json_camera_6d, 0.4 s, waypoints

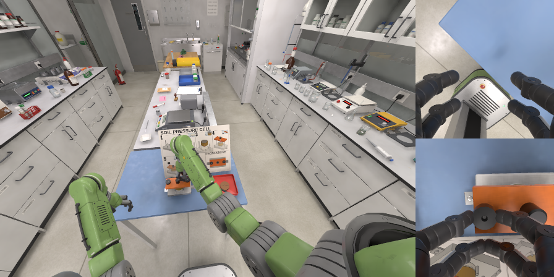R -114 211 771, 0 73 68, -99 9 -9, 19, tips 18 -17 146, 18 18 146, -18 4 142, -18 -5 142. L -410 350 646, 0 73 68, 62 -53 58, 57, tips 18 36 146, 18 -37 146, -18 -36 146, -18 36 146. Base. Camera 771, 0 -73 -68
{"right": {"position": [-0.114, 0.211, 0.771], "rotation": [0.126, 0.677, -0.725, -0.992, 0.086, -0.092], "gripper": 0.019, "thumb": [0.018, -0.017, 0.146], "index": [0.018, 0.018, 0.146], "middle": [-0.018, 0.004, 0.142], "ring": [-0.018, -0.005, 0.142]}, "left": {"position": [-0.410, 0.350, 0.646], "rotation": [-0.786, -0.419, 0.456, 0.619, -0.534, 0.576], "gripper": 0.057, "thumb": [0.018, 0.036, 0.146], "index": [0.018, -0.037, 0.146], "middle": [-0.018, -0.036, 0.146], "ring": [-0.018, 0.036, 0.146]}, "base": [0.000, 0.000, 0.000]}

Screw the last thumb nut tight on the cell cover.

{"right": {"position": [-0.099, 0.214, 0.766], "rotation": [-0.713, 0.479, -0.513, -0.701, -0.484, 0.523], "gripper": 0.004, "thumb": [0.018, 0.012, 0.129], "index": [0.018, -0.025, 0.118], "middle": [-0.018, -0.027, 0.119], "ring": [-0.018, 0.027, 0.119]}, "left": {"position": [-0.410, 0.350, 0.646], "rotation": [-0.786, -0.420, 0.455, 0.619, -0.534, 0.576], "gripper": 0.057, "thumb": [0.018, 0.036, 0.146], "index": [0.018, -0.037, 0.146], "middle": [-0.018, -0.037, 0.146], "ring": [-0.018, 0.037, 0.146]}, "base": [0.000, 0.000, 0.000]}
